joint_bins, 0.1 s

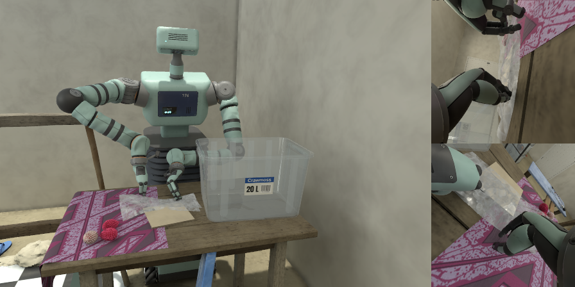R joints 93 62 -113 129 51 -74 132, 421 -180 628, -22 -1 -98, 98 0 -22, 6, tips 12 25 104, 13 52 105, 5 36 63. L joints 45 14 -73 101 -6 -98 79, 456 -47 614, 54 25 -80, -77 54 -35, 0, tips 11 -38 104, 19 -40 105, 3 -39 105. Torso joints 108. Camera 1529 -192 1109, -93 26 -24, 26 97 2

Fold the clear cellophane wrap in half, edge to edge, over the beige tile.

132 125 128 126 130 132 129 20 128 128 128 128 128 128 128 128 128 128 128 128 129 128 128 128 0 128 128 128 128 128 128 128 128 128 127
